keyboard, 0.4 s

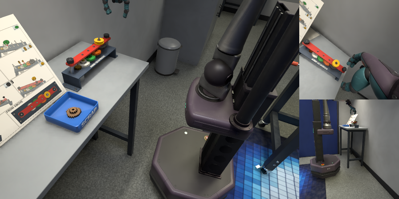R -101 294 811, -1 100 0, -94 -1 34, 55, tips 15 12 125, 23 81 125, 7 82 125, -10 40 66, -21 39 59. Base. Camera 1357, 7 68 73, 99 -10 0

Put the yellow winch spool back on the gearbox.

esc
